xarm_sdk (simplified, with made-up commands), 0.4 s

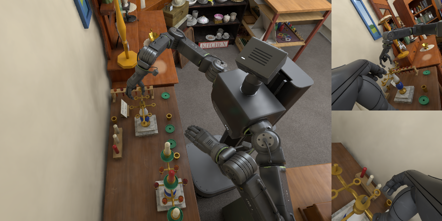R 493 -215 260, -3 20 -98, 99 17 0, 43, tips 13 11 104, 20 67 105, 6 67 105, -8 34 51, -18 34 45. L 316 123 333, -2 -48 -88, -45 79 -42, 81, tips 13 10 103, 18 -89 104, 3 -90 105, -11 -90 102, -24 -88 86. Base. Camera 534 386 951, -17 -55 -81, -95 30 0
right.set_servo_cartesian([493.2, -215.4, 259.5, 180.0, -11.9, 99.8])
right.set_gripper_position(457)
right.move_thumb(12.8, 11.1, 104.2)
right.move_index(19.8, 67.0, 105.1)
right.move_middle(5.5, 67.2, 105.0)
right.move_ring(-8.4, 33.9, 51.1)
right.move_little(-18.4, 33.9, 45.3)
left.set_servo_cartesian([316.3, 123.3, 333.0, -154.4, -13.5, -156.7])
left.set_gripper_position(850)
left.move_thumb(12.7, 10.4, 103.3)
left.move_index(17.7, -89.1, 104.2)
left.move_middle(3.4, -89.6, 105.2)
left.move_ring(-10.5, -90.1, 102.1)
left.move_little(-23.6, -87.9, 85.7)
base.move(0.0, 0.0, 0.0)

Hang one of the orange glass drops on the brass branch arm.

right.set_servo_cartesian([538.2, -307.6, 227.2, 179.9, -6.7, 98.1])
right.set_gripper_position(487)
right.move_thumb(12.9, 9.5, 104.1)
right.move_index(19.7, 68.4, 104.9)
right.move_middle(5.5, 68.4, 104.7)
right.move_ring(-8.4, 33.7, 53.9)
right.move_little(-17.6, 33.1, 47.2)
left.set_servo_cartesian([316.4, 122.9, 333.0, -154.4, -13.5, -156.6])
base.move(0.0, 0.2, 0.0)
